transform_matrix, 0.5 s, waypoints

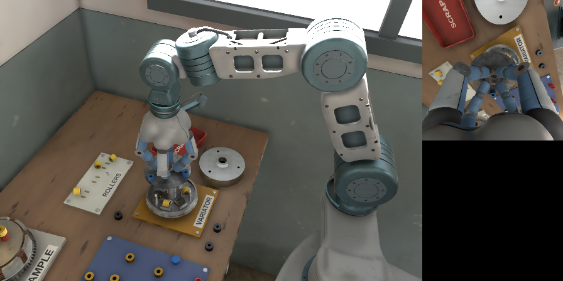R 492 -27 117, 0 0 -100, -47 88 0, 24, tips 0 -22 156, 22 0 157, 0 22 157, -21 0 157. Camera 130 449 764, 34 -64 -69, -86 -52 5
matrix: -0.881 -0.473 0.000 0.492 -0.473 0.881 0.003 -0.027 -0.002 0.003 -1.000 0.117; gripper: 0.024; thumb: 0.000 -0.022 0.156; index: 0.022 0.000 0.157; middle: 0.000 0.022 0.157; ring: -0.021 0.000 0.157

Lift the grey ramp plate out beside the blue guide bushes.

matrix: -0.881 -0.473 0.000 0.653 -0.473 0.881 0.002 -0.116 -0.001 0.002 -1.000 0.070; gripper: 0.010; thumb: 0.000 -0.011 0.152; index: 0.005 0.000 0.148; middle: 0.000 0.004 0.148; ring: -0.005 0.000 0.148
